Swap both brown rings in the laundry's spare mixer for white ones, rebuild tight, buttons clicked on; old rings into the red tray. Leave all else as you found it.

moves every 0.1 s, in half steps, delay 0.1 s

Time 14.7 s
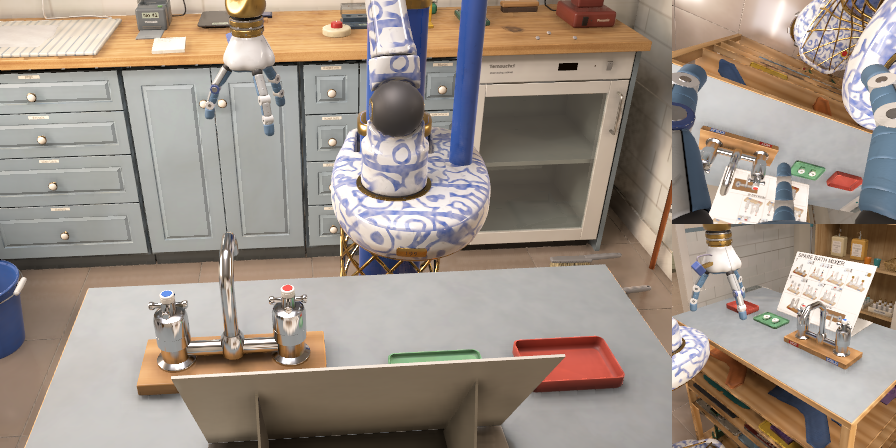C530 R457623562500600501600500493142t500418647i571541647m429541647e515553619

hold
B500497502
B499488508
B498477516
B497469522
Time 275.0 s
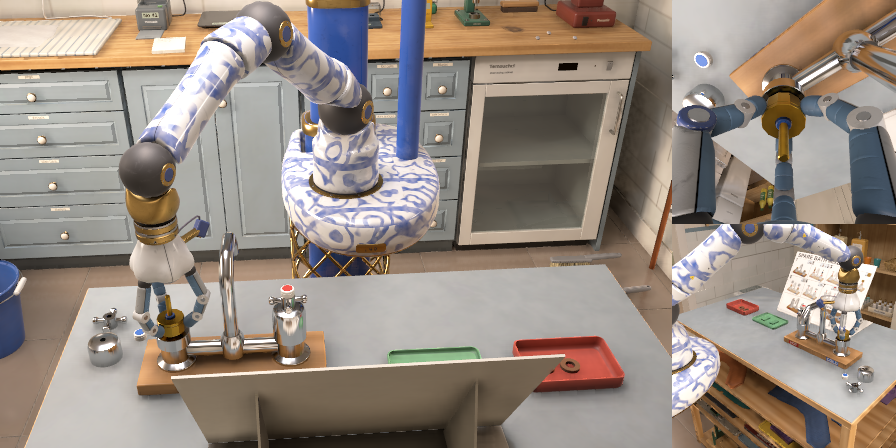C530 R433668466500600500557500418038t500473645i523513646m477513646e466577535

R500500500500390500500
R501498502501390502500
R499498503501390502500i499498499
R500500500500392500500m501500499
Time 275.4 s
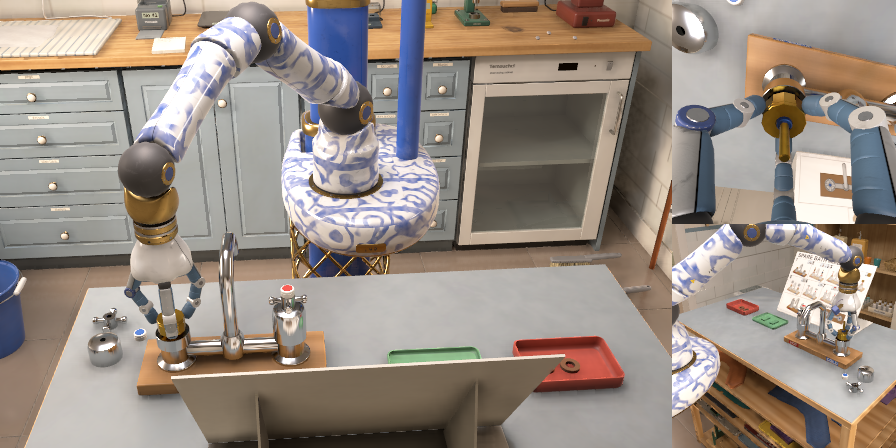C530 R433668466500600500599500486040t500472646i524514646m476514646e462578538

R500500500500392500500
R498500501500390500500i499499500
R498500501498398501500t500500501i502502502m499501501
R498500501498432501500t500504499i495498499m506497498
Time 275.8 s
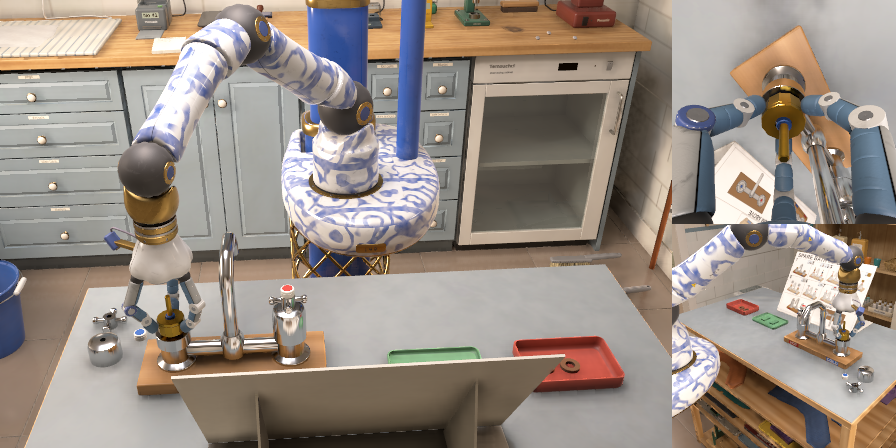C530 R433668466500600500577500564039t500472646i524513645m476514646e457579540

R500500500500470500500t500517494i479489490m522488490
Rt500527486i467481478m535480478
hold
Rt500522489i473484483m529484482
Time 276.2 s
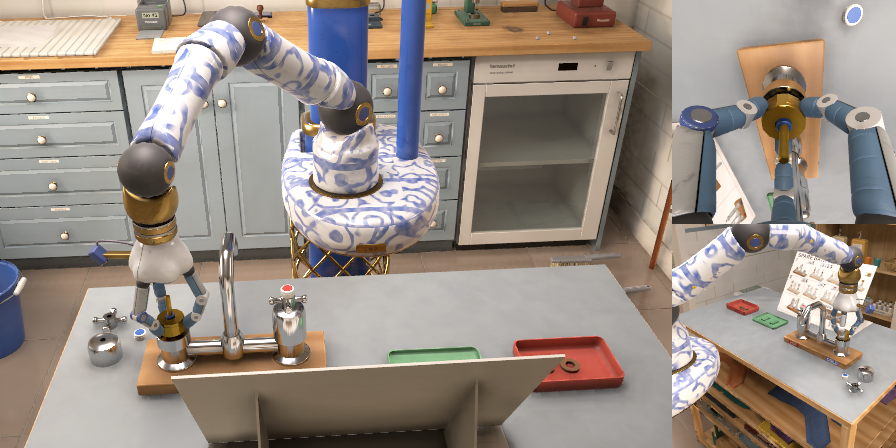C530 R433668466500600500553500585034t500475645i521512645m477513645e455580541

Rt500519491i476486486m526485485
R501498502500506500500t500517493i478487488m524486487
R501498502500540500500t500516493i479487489m523487488
R500498500500574500500t500516493i479488489m522487488
R500498500500590500500t500515493i480489490m522488489
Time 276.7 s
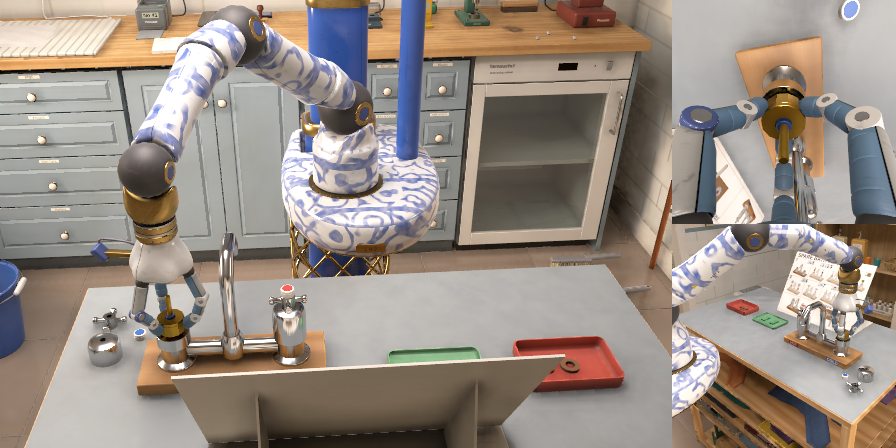C530 R433668466500600500564500577034t500475645i521512645m478513645e456580541

R500498500499594498500i480490490m521488489
R500498500499594498500t500514494i481490491m520488490
R500498500500594500500
R500498500500594500500
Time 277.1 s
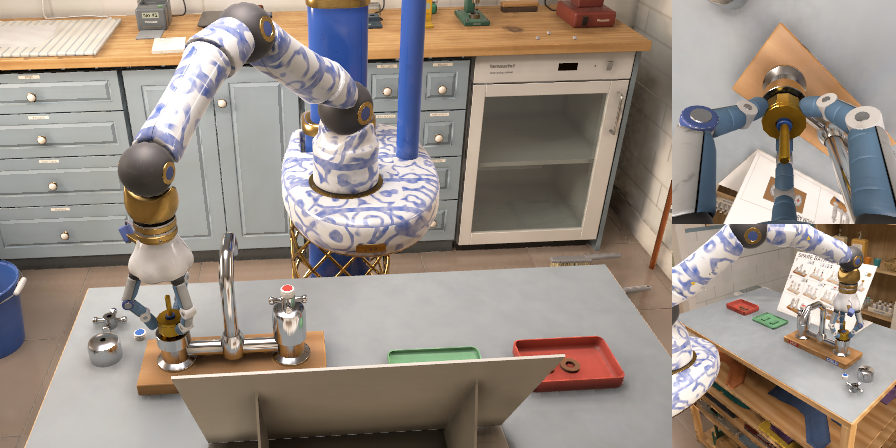C530 R433668466500600500598500518034t500475645i522512645m478513645e460578539

R500498500499592498500
R500498500499592498500m519487490
R500498500500594500500t500513494i481490491
R500498500500592500500
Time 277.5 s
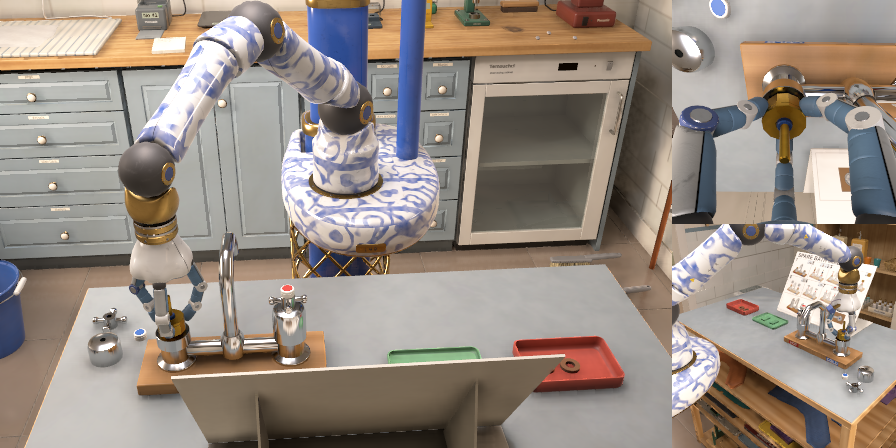C530 R433668466500600500586500449034t500475645i522512645m478513645e464577537

R500498500499586498500t500510496i486493494m514491493
R500498500499552498500t500504499i495497498m505497498
R500498500500510500500t500499500i501500500m500501500
R500500500500462500500t500499500i501501500m499501500
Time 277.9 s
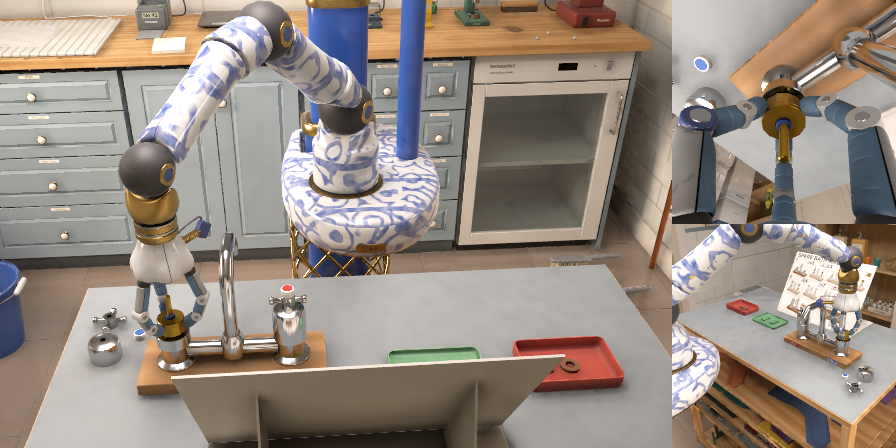C530 R433668466500600500545500411035t500474645i522512645m477513646e467577535

R500500500500424500500t500498500i501501500m499501500
R498500501501410502500
R500500500501408502500
R500498500500408500500t500501500
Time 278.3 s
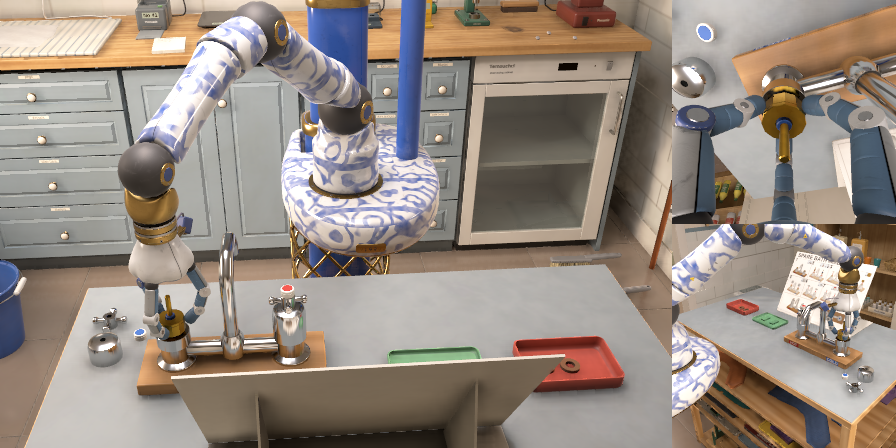C530 R433668466500600500580500440040t500472646i524514646m475514646e465577536

R498498501500408500500
R500500500498408501500
R500500500498410501500
R501500502501410502500
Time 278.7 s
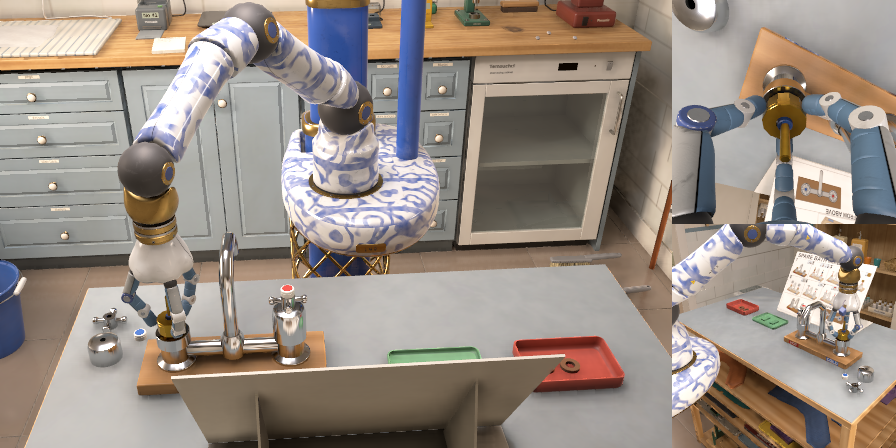C530 R433668466500600500600500507040t500473646i524514646m476515646e461578538

R500500500501408502500
R500500500500408500500
R498498501500414500500t500498501i499500501m501499501
R500500500500444500500t500504499i494497498m506496498
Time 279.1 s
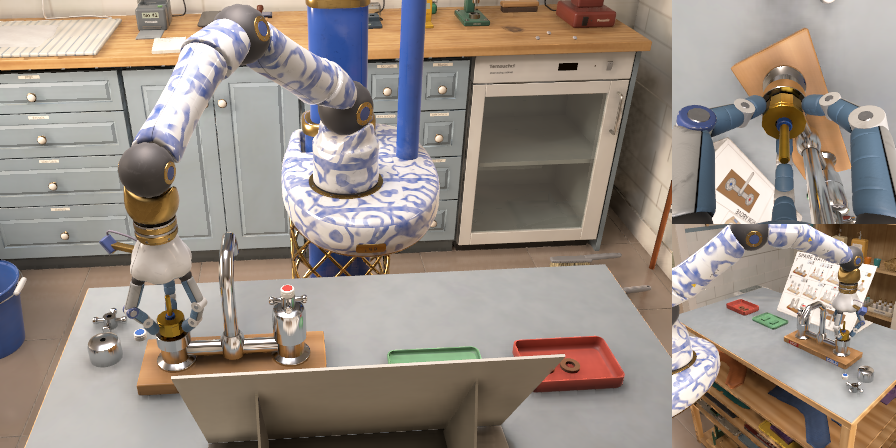C530 R433668466500600500571500570040t500473646i524514646m475515646e457579540

R500500500500476500500t500516494i480489491m521487490
R500500500500502500500t500527487i468482480m533481479
R500498500500524500500t500524488i471483481m531483480
R500498500500560500500t500520490i475485484m527485484
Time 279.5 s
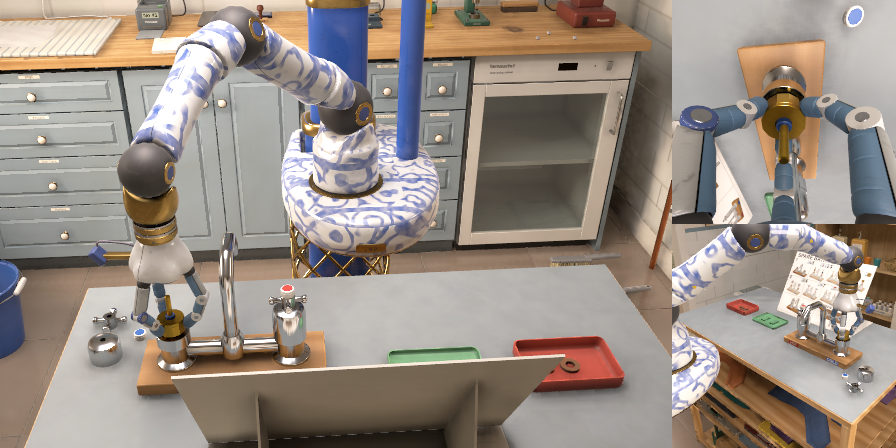C530 R433668466500600500552500585034t500475645i521512645m478513645e455580541

R500498500500592500500t500517492i478487487m523487487
R500498500500606500500t500515493i480489489m521487489
R500498500499608498500t500514494i481490490m519488490
R500498500499608498500
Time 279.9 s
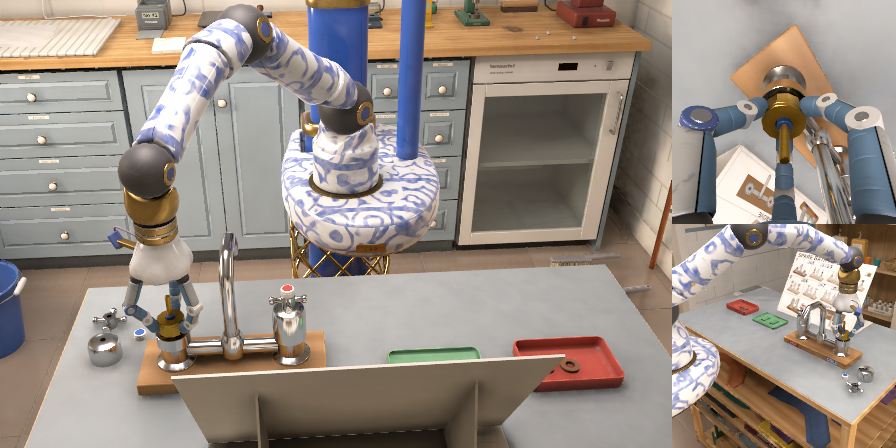C530 R433669466500600500592500539034t500475645i522512645m478513645e459579539

R500498500500608500500t500513495i481490491
R500498500500608500500m518489491
R500498500500610500500i481491491
R500498500500608500500
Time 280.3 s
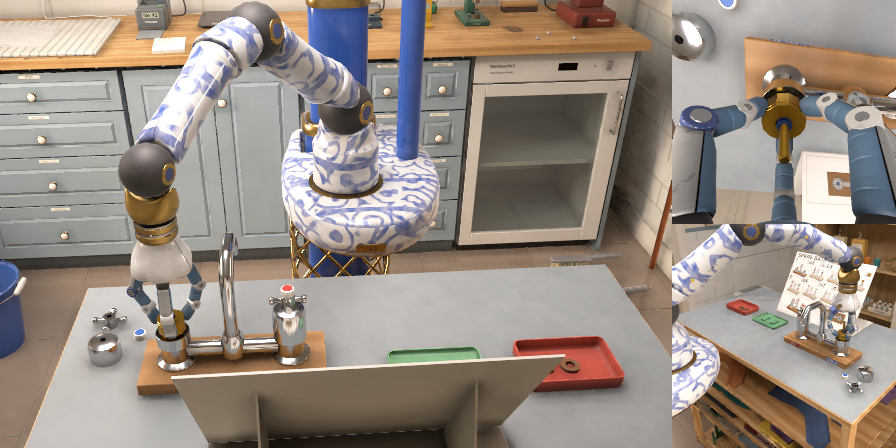C530 R433669466500600500595500468034t500475645i522512645m478513645e464577537

R500498500499600498500t500510496i486493494m513492494
R500498500499562498500t500503499i495498498m505497498
R500498500500514500500t500499500i501500500m499500500
R500500500500464500500t500499500i501500500m499501500
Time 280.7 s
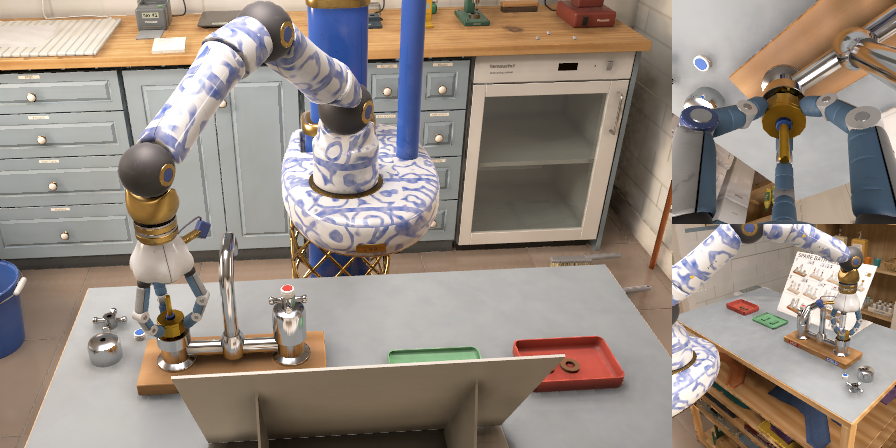C530 R433668466500600500545500411035t500474645i522512645m478513646e467577535

R500500500500426500500t500498500i501501500m499501500
R498500501501412502500m499501500
R500500500501410502500
R500498500500410500500
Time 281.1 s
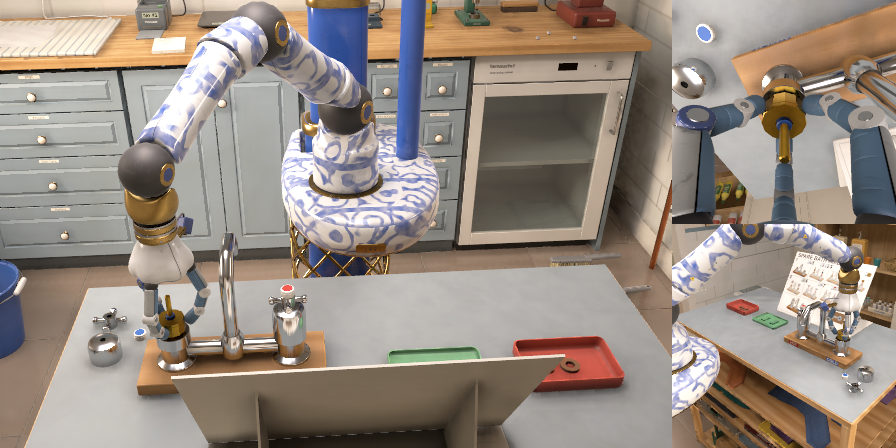C530 R433668466500600500579500439040t500472646i524514646m476514646e465577536

R498498501500416500500t500501501i499500501m501499501
R500500500500444500500t500504499i494496498m507496498
R500500500500476500500t500517493i478487489m522487489
R501500502500502500500t500526487i467481478m533481478
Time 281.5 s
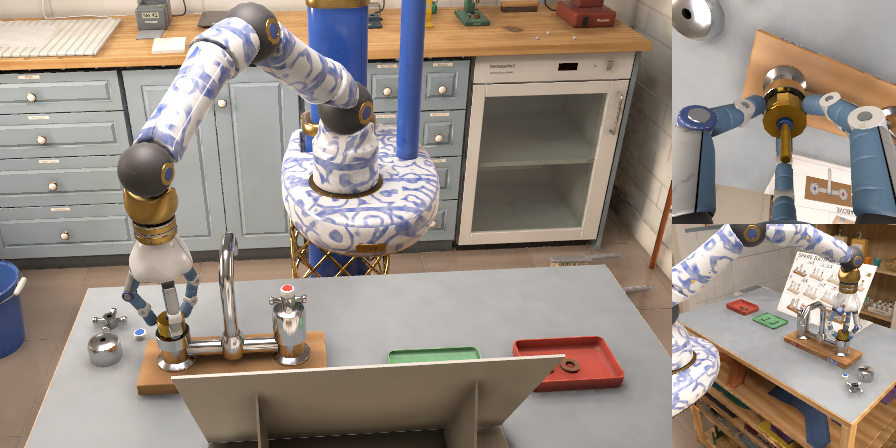C530 R433668466500600500600500493039t500473646i524514646m476514646e461578538

R501500502498522501500t500523489i470483481m530483481
R500498500500550500500t500520491i474485484m527485484
R500498500500574500500t500518492i476486486m525487486
R500498500500584500500t500516493i477487488m523488488
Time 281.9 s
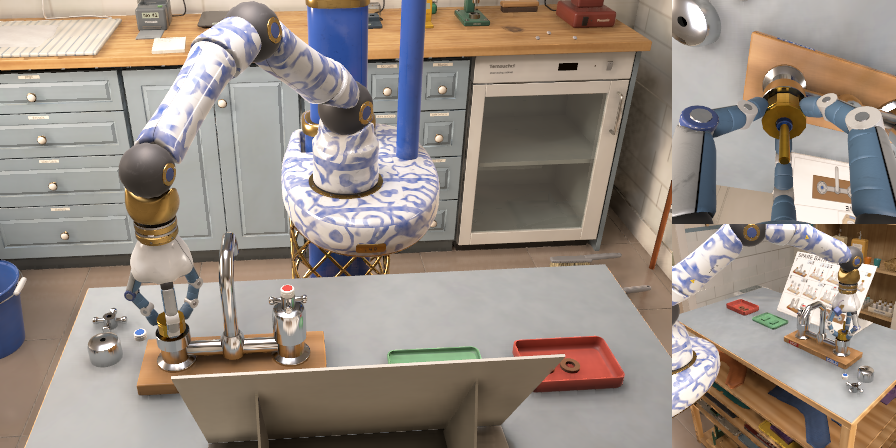C530 R433669466500600500599500483034t500475645i521512645m478512645e463578537

R500498500499588498500t500515493i478488488m522488488
R500498500499588498500t500515494i479489489m521488489
R500498500500582500500t500511496i484491493m516491493
R500498500500550500500t500504499i494497498m506497498
